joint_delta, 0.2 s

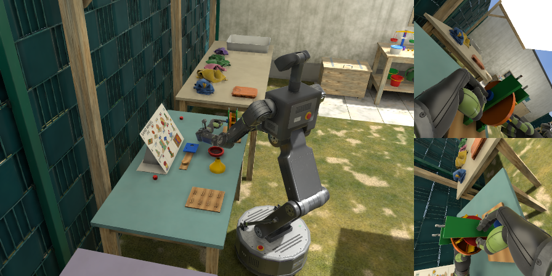R joints 30 28 -83 111 143 68 18, 451 7 117, 68 73 -4, 62 -61 -50, 18, tips 13 28 123, 24 57 124, 6 65 125, -10 40 66, -21 39 60. L joints 31 16 -19 44 -56 72 159, 526 83 111, -32 -95 4, -95 32 -6, 0, tips 21 -44 80, 17 -48 125, 6 -44 75, -10 -40 67, -22 -38 60. Torso joints 464. Base. Camera -1194 1392 1282, 71 -48 -52, -55 -84 2

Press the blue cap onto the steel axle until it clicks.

R502499501494505497500508t500500500i499518502m499500500r500500499l501500500 L500499499500499500500500t500500500i500501500m500500501r500500500l500500501 B500500500
